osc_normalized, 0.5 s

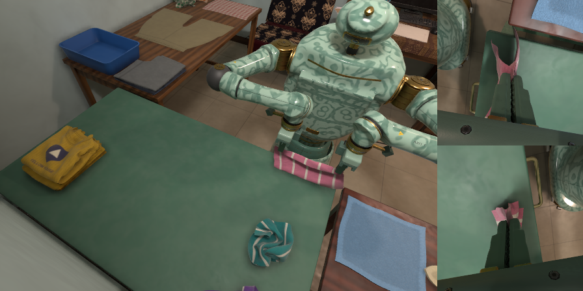R 426 -84 853, 1 0 -100, -100 -1 -1, 2. L 436 124 876, 0 0 -100, 100 0 0, 2. Base. Camera 1053 -38 1541, -57 -29 -77, -49 87 3

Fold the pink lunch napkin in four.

[0.169, 0.001, -0.196, 0.000, 0.000, 0.000, 0.91, 0.224, 0.001, -0.249, 0.000, 0.000, 0.000, 1.00, 0.000, 0.000, 0.000]
